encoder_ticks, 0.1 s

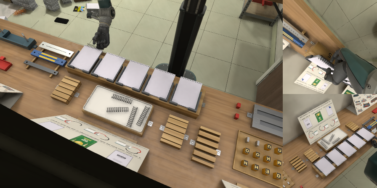R joints 24 84 -99 99 -88 -50 -16, 369 -419 67, 96 17 21, 21 4 -98, 11, tips 17 28 107, 17 65 108, 6 43 69, -10 41 62, -22 40 56. Torso joints 787. Base. Camera 935 83 817, -46 -18 -87, -38 93 1
2317,3003,918,3175,1048,1482,1861,11,17,28,107,17,65,108,6,43,69,-10,41,62,-22,40,56,787,0,0,2048

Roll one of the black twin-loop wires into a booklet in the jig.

2335,3012,921,3126,887,1525,1972,14,17,27,107,17,70,108,6,43,73,-10,40,65,-22,40,58,787,0,0,2048
